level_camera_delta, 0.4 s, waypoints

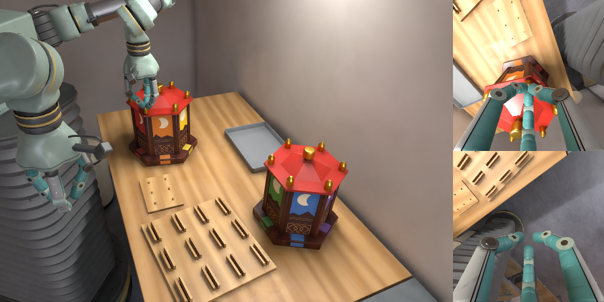R -259 433 433, 0 100 0, -63 0 -77, 17, tips 0 -17 146, 14 8 147, -14 9 146. L -213 496 884, 1 100 0, -89 1 -45, 2, tips 0 7 146, 8 -5 147, -10 -5 147. Base. Camera 713, 2 60 80, 100 -4 0

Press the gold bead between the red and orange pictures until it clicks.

R500500500500500500501t500500500i500500500m500500500 L488447497500500500498t500489494i483510489m518510489 B500500500
